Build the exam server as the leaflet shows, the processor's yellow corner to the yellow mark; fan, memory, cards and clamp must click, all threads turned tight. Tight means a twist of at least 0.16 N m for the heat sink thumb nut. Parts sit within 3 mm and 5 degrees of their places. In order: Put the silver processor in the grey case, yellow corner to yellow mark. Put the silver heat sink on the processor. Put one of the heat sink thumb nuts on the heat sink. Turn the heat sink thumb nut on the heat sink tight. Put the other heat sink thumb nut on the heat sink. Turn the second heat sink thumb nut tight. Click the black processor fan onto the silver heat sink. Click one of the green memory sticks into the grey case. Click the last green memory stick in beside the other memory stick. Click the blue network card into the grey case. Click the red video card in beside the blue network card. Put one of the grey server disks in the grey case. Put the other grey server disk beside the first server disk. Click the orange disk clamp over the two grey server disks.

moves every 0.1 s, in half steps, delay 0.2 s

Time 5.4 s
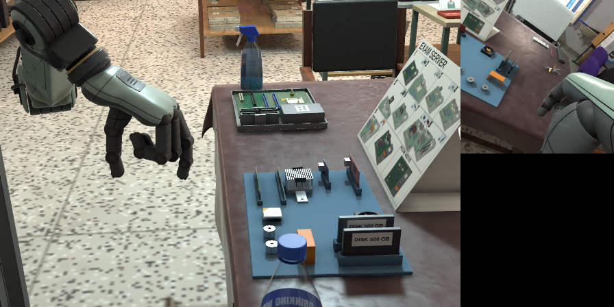C523 R465595462500600501599500483050t520507649i520599647m508553590r487548580e410580532

R431576487497526501500t501510484i501496492
R431578487499526502500t501505490i501497495
R432578486499526502500t501505491i500499498
R432580486499526502500t500504499i500496498m500500499r500500499
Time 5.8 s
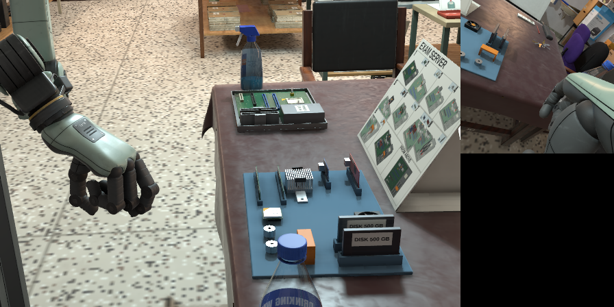C523 R450612458500600500593500463033t521520634i522591633m508553590r487548580e404583544

R434578487499526502500t500501498i500500499m500499500r499500500
R438576487499526502500t500501500i500498499r499500500
R443574488499524502500t501500497i500501500m500500501r500500501
R456562490497516501500
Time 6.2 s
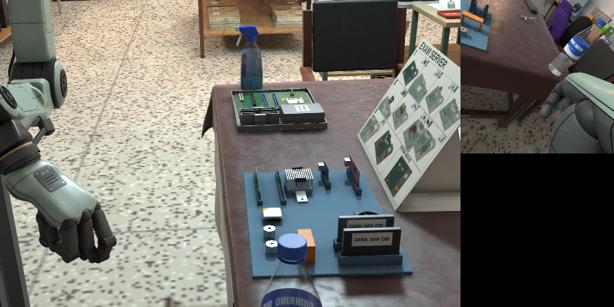C523 R435630455500600501584500445028t521523631i522588630m508552589r486548579e401584552

R475546495497510501500
R488528497i500501500
hold
hold
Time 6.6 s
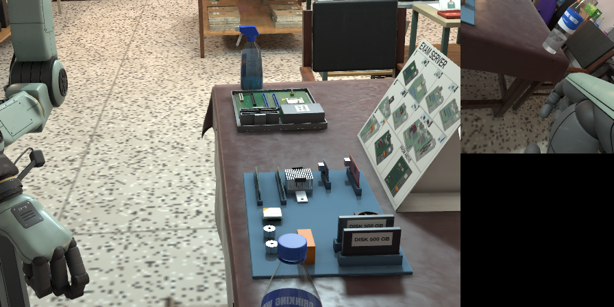C523 R428641454501600500579500438029t522523629i522589630m508552590r487548580e401584555

hold
hold
B501500503
B504500509
B507500519
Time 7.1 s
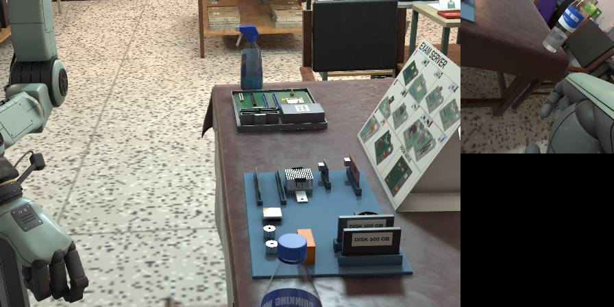C523 R428641454500600500579500438029t522523629i522589630m508552590r487548580e401584555

B511500528
R503500502 B514500536
B517501544
B520501551
